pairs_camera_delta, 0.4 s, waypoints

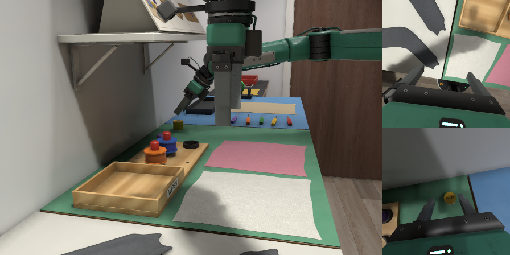R -37 -66 1233, -57 75 34, 26 -23 94, 62. L 58 -28 517, 2 97 24, 24 -24 94, 110. Base. Camera 313, -2 -97 -24

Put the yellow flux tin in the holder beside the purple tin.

R: position x=-4 y=-2 z=+10 rotation rx=+0.2 ry=-0.1 rz=+0.0 grip=-1 | L: position x=+0 y=+0 z=-1 rotation rx=+0.0 ry=+0.0 rz=+0.1 | base forward=+0 left=+0 turn_left=+0.0
